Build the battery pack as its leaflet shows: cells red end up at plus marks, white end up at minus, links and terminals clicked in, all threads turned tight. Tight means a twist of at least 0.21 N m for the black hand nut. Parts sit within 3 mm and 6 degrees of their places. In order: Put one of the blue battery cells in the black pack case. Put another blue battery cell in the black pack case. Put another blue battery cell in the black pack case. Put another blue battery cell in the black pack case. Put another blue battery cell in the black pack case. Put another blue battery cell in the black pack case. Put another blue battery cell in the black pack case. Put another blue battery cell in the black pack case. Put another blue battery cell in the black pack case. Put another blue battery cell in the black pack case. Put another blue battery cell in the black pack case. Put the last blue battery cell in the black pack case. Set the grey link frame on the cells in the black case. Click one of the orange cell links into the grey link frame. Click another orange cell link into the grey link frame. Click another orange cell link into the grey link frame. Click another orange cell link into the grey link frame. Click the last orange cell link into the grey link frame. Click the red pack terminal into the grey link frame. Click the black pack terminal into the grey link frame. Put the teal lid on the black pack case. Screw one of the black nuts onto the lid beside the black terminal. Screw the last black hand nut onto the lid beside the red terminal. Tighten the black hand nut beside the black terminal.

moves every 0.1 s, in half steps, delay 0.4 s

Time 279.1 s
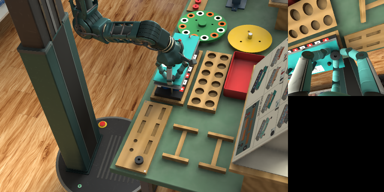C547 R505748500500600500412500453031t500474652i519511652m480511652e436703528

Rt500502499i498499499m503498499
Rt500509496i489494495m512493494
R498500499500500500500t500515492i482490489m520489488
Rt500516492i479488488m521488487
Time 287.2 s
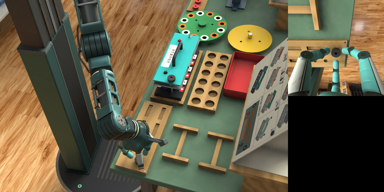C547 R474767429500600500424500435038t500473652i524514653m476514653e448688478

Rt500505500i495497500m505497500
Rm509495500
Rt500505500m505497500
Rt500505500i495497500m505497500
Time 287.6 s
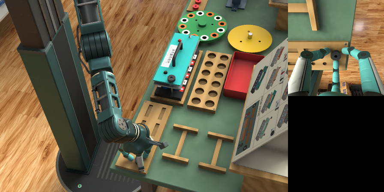C547 R474770428500600500424500435038t500473652i524514653m476514653e448687477

Rt500505500i495497500m501499500
Rt500504498i494497497m506496497
Rt500508496i489494494m513493494
R500502500t500510494i486492491m516491491
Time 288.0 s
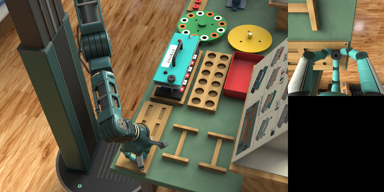C547 R474770428500600500424500435027t500478653i519511653m482510653e448687477

R500492500m514492492
R502474501t500511495i487493493
R505464512500506500500m514492493
R511464528500514500500
R519466551500516500500t500512495i485491493m515491492
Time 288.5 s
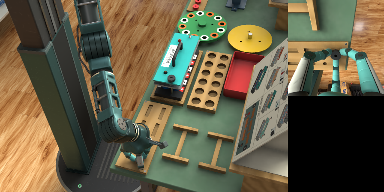C547 R474770429500600500424500435023t500479652i517510652m484509652e448687477

R530466573500510500500
R534466586500502500500
R536468593500492500500i485491492
R538468596502488501500
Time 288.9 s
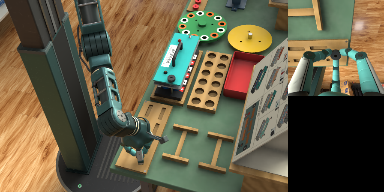C547 R475763431500600500421500439023t500479652i517510652m484509652e447691483

R538468594502486501500
R537466591502486501500
R537466591502486499500
R537468591501486498500
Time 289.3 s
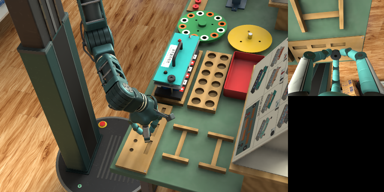C547 R483755451500600499420500440023t500479652i517510652m484509652e447700504

R536468593500486500500
R536466593502486501500
R537466591502486499500
R537468589502486499500
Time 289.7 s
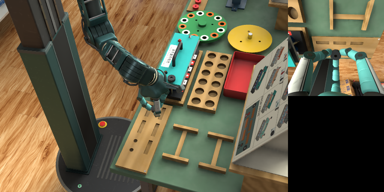C547 R490748469500600500426500433023t500479652i517510652m484509652e445702513

R537468589502486499500
R537468591502486499500
R536470593502486499500m515490492
R538476594502486501500i486491492m515490492
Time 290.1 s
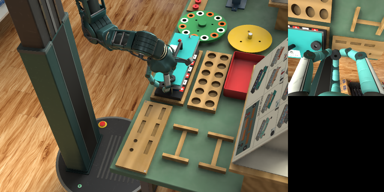C547 R498741489500600499434499425023t500479652i517510652m484509652e443703521

R540484594500486500500i486491492m515490492
R542490597501484498500i486491492m514490492
R542496597502484499500i486491492m514490492
R542500597502486499500i486491492m514490492
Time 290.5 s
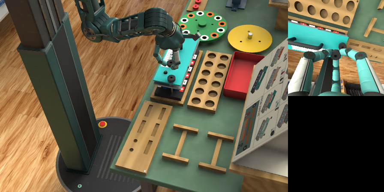C547 R506734509500600500442500419023t500479652i517510652m484509652e443703524

R540502596502486499500i486491492m514490492
R540510594502484499500i486491492m514490492
R538526587502480499500i486491492m514490492
R533536574502476501500i486491492m514490492
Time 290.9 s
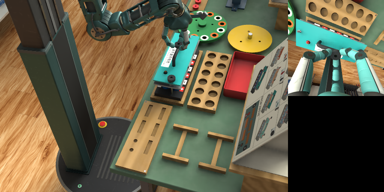C547 R514732530500600499452499412023t500479652i517510652m484509652e447703525

R528534558502470501500i486491492m514489492
R520532541501472498500i486491492m514489492
R512530524501480498500i486491492m514489492
R505524512502490499500i486490492m514489492
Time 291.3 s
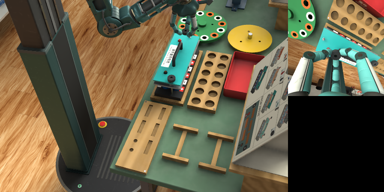C547 R523736552500600500465500406023t500479652i517510652m484509652e457701529

R501512502i486490492m514489492
Rt500513494i486490492m514489492
Ri486490492m514489492
Ri486490492m514489492
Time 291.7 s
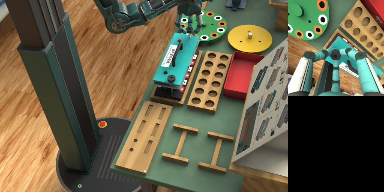C547 R526742560499600499482499402023t500479652i517510652m484509652e460700530

Ri486490492m514489492
R501506498i486490492m514489492
R501508498i486490492m514489492
R499508498i486490492m514489492
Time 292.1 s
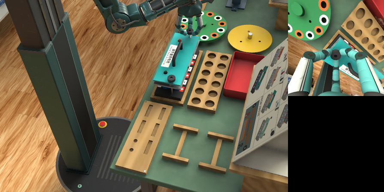C547 R526743560500600500483500402023t500479652i517510652m484509652e460700530

R499506498498500499500i486490492m514489492
R500506500i486490492m514489492
R500508500i486490492m514489492
R500508500i486490492m514488492
R500506500i486490492m514488492
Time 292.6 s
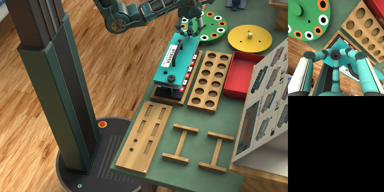C547 R526745560500600500483500402023t500479652i517510652m484509652e460701530

R500504500i486490492m513488492
Ri486490492m513488492
R501502498i486490493m513488492
Ri487490492m513488492
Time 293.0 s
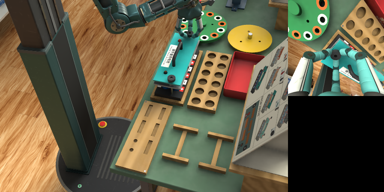C547 R526746560500600500483500402023t500479652i517510652m484509652e460701530

Ri487490492m513488492
Ri487490492m513488492
R500502500500520500500t500516493i483488490m517486489
R500502500500562500500t500517492i482487489m518485488
R498502499500594500500i482487489m518485488
R498502499500606500500i482487489m518485488
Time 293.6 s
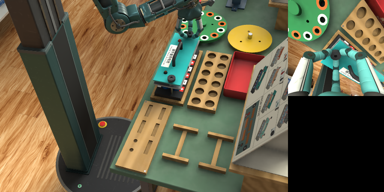C547 R526747560500600500483500402023t500479652i517510652m484509652e460701530

R500502500500588500500t500510496i490492494m510491494
R502500501501546498500t500501500i499499500m501499500
R502498501501516498500t500499500i501500500m499500500
R502498499t500498500i501501500m499501500
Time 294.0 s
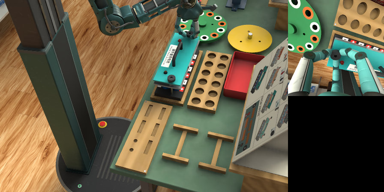C547 R526747560500600500438500422022t500479652i517510652m484509652e454702530

R502498499498482499500t500498499i501501499m499501499
R502498501498436499500t500498500i502501500m498501500
R502500501500402500500t500497500i502501500
R502500501502390501500t500499500i502501500m498501500
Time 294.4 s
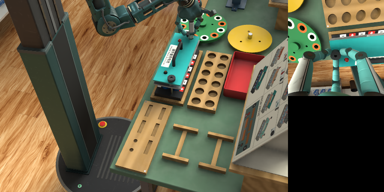C547 R526746560500600500417500445026t500478652i518511652m482510653e450702530

R502498501500388500500i502501500m497501500
R502498501500388500500i502501500
R502500501501400502500t500504501i497498501m504498501
R500500500501420502500m504498500
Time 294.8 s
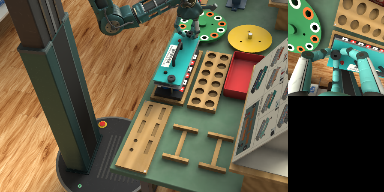C547 R527746560500600499455500411031t500475652i520512652m481511652e454702530

R500500500499468502500
R500500500498540501500t500502499i497498499m503498498
R498500499500592500500t500507497i491495495m510494495
R498500499501610498500t500511495i487493493m514492493
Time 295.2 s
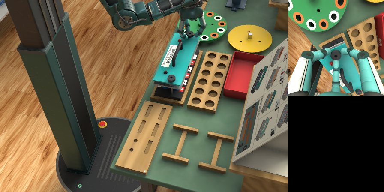C547 R527746560500600500530500405030t500477652i521512653m480512653e466698531

R498500499500612500500t500512495i486492492m515491492
R498498499500612500500t500513494i484491491m517490491
R498498499501602498500t500507497i491495496m509495496
R498498499501582498500t500501500i499500500m501500500
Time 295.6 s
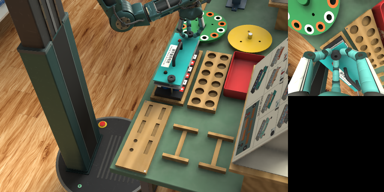C547 R527746560500600500496500400025t500479652i518510652m483510652e464699531

R498498499499534498500t500499500i501501500m499501500
R498498499498460499500t500498500i502501500m499501500
R498500499500408500500t500498500i502501500m498501500
R501500498500392500500t500498500i502501500m497502500
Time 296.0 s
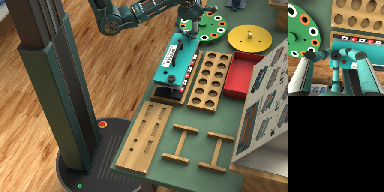C547 R527747560499600500427500431024t500479652i517510652m483510652e453702530

R502500499500390500500t500497500i502501500
R502500501502388501500t500498500i502501500
R502500501502398501500t500505500i496498500m504498500
R502498501500420500500t500505500m504498500
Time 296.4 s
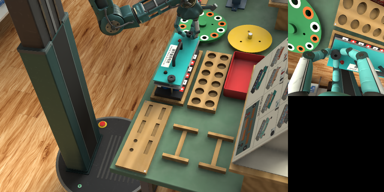C547 R526746560500600499455499411029t500477652i520511652m481511652e454702530

R500498500499468502500t500505500
R500500500499540502500t500502499i497498499m503498499
R500500500500592500500t500508496i489494494m511494494
R498500499500610500500t500515492i482490489m519489489
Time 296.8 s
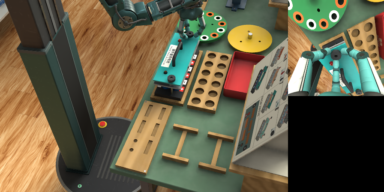C547 R527746560501600500530500405029t500477653i520511652m480511652e466699531

R498500499500612500500t500517492i480489488m521488488
R500498500501612498500
R500498500499600498500t500509496i489494495m511494495
R500498500499580498500t500501500i499500500m501500500
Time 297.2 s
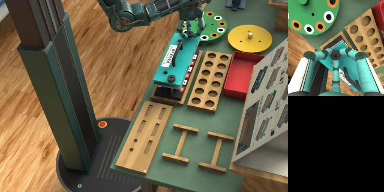C547 R527747560499600499485499401024t500479652i517510652m483510652e461700531

R500498500501532498500t500499500i501501500m499501500
R500498500500460500500t500498500i502501500m499501500
R500500500500410500500t500498499i502501499m498501499
R500500500500392500500t500498500i502501500m497501500
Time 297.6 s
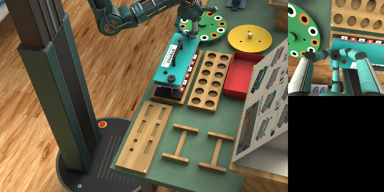C547 R527747560499600500427499431023t500479652i517510652m483510652e453702530

R502500501500388500500t500498500i502501500
R502500501500388500500
R500500500502398501500t500504501i497498501m503498501
R500498500501420502500m503498501
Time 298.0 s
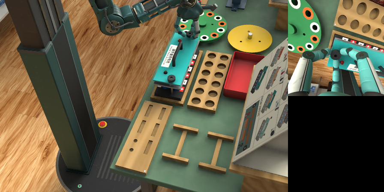C547 R527746560500600499455499411029t500476652i520511652m481511652e454702530

R500498500499448502500t500505500
R500500500499476502500t500503498i497498498m503498498
Rt500509495i489494494m511494494
Rt500514493i482490490m518490490
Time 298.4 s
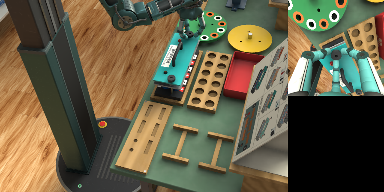C547 R527747560501600500531500405030t500477653i520512653m480511652e466699531

Rt500516493i479488488m519489489
Rt500515493i479488488m519489489
hold
R502496499
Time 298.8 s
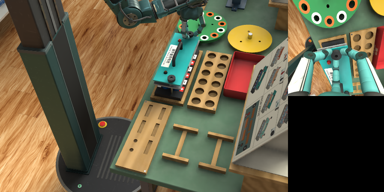C547 R527747560500600500546500411024t500480652i518510652m483510652e470697532

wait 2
R502496499500546500500
R502496499499592498500
R501496498501610498500
R501496498501612498500
R501498498500612500500
R499496498501608498500t500511495i484491491m515492492
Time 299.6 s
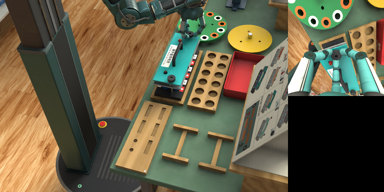C547 R527747560499600500524500403023t500481652i518510652m483510651e469698532

R499496498499590498500t500504499i494497498m505497498
R499496498499558498500t500499500i501500500m499500500
R499496498501490498500t500499500i501501500
R499498498500426500500t500499499i502501499m499501499
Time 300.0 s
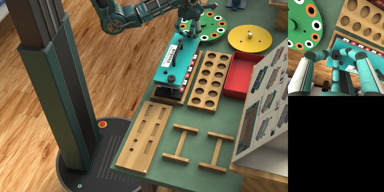C547 R527747560499600500445499416023t500481652i518510652m484510651e456701530

R501500498500394500500t500498499m498501499
R501502498500388500500t500498500i502501500m497501500
R500502500499388502500t500498499i502501500
R500500500499392502500t500499500i499499500m500500501
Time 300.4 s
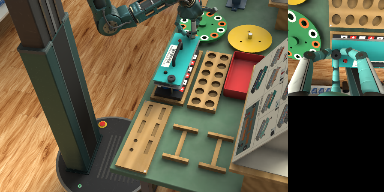C547 R527746560500600500431500427027t500478652i519511652m482511652e452702530

R502498501502410501500i497498501m503499501
R500498500502442501500t500498501
R500500500499512502500i496498500m504498500
R500500500498576501500t500501500i497498499m502499499
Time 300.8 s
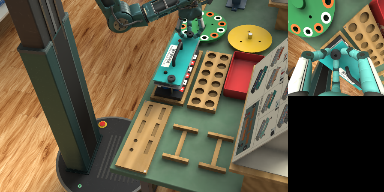C547 R527746560500600499507499400032t500476652i521512652m480512652e462700531

R498500499500606500500t500508497i491495495m509495495
R498500501501612498500t500514495i484491491m516491491
R499500502501614498500t500516493i481489488m520488488
R499498502501610498500t500511496i486492492m515491492
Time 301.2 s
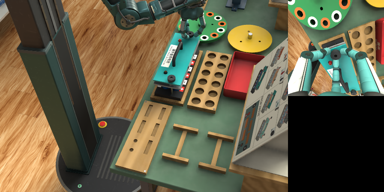C547 R527746560500600499524500403029t500474652i518511653m482510653e468698532

R501498502501590498500t500503499i496497498m505497498
R501498502501558498500t500499500i501501500m499501500
R502498501501490498500t500498500i502501500m498501500
R502498501501426498500t500497500i502501500m498501500
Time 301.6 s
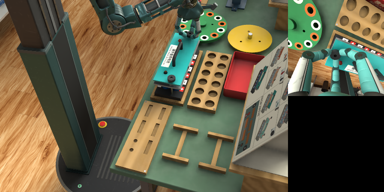C547 R527747560499600499445499416023t500478651i516509651m484509651e456701530

R502500501500396500500
R502500501500388500500
R502500501500388500500t500501500
R502500501500392500500t500501501i499499501m501499501
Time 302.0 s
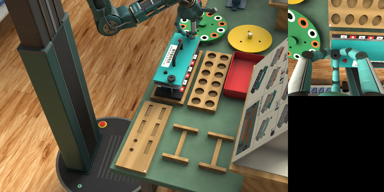C547 R526746560499600500432500427028t500476651i518511652m482511652e452702530

R500498500501410502500t500503501i497498501m503498501
R500498500501442502500t500503501i501500501
R500500500500512500500t500505500
R500500500498576499500t500503500i498499499m502499499
